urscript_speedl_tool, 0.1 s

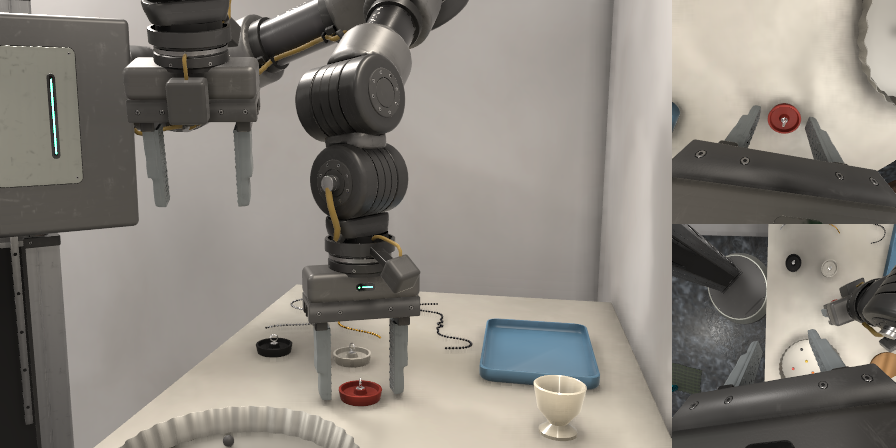R -125 80 663, -1 97 26, 100 0 3, 65. L 23 281 693, 1 100 0, -98 1 -18, 64. Camera 298, 0 17 99, 100 1 0

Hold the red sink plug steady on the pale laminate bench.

speedl(in_tool([0.007, 0.019, 0.026, -0.04, 0.09, 0.13]), a=5) # right
rq_move(104) # right
speedl(in_tool([0.000, 0.004, -0.049, 0.00, 0.00, 0.00]), a=5) # left
rq_move(108) # left
